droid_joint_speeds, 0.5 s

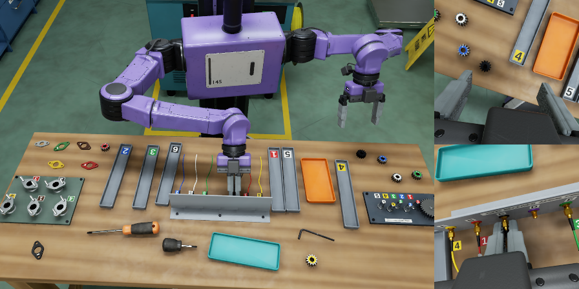R joints 102 31 81 110 -91 -97 125, 559 -60 39, 63 -6 -77, -18 -98 -7, 8. L joints 104 86 108 128 -42 -122 85, 419 331 154, 37 0 -93, 0 -100 0, 94. Torso joints 565. Base. Camera 1093 -172 950, -62 7 -78, 12 99 0

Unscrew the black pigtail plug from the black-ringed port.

[0.15, -0.94, -0.62, -0.75, 0.86, -1.06, -0.12, 1.00, 0.00, 0.00, 0.00, 0.00, -0.01, 0.01, 0.00, 0.00, 0.002, 0.000, 0.000, -0.002]
